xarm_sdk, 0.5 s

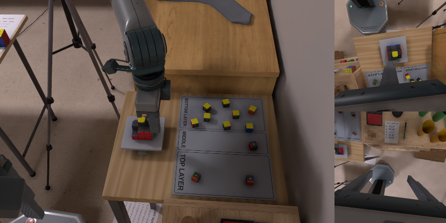R 422 -131 1196, 0 0 -100, 0 -100 0, 128. L 502 281 943, 0 -1 -100, -8 100 0, 0. Base. Camera 648 -197 1603, -14 62 -77, 98 17 -5
right.set_servo_cartesian([422.1, -131.5, 1196.2, 179.9, 0.1, 0.0])
right.set_gripper_position(850)
left.set_servo_cartesian([502.0, 280.7, 942.5, -179.7, -0.2, -175.5])
left.set_gripper_position(0)
base.move(0.0, 0.0, 0.0)

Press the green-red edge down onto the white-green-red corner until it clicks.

right.set_servo_cartesian([421.9, -131.4, 1196.4, 179.9, 0.1, 0.0])
left.set_servo_cartesian([491.2, 278.4, 934.8, -179.8, -0.1, -175.5])
left.set_gripper_position(1)
base.move(0.1, 0.0, 0.0)
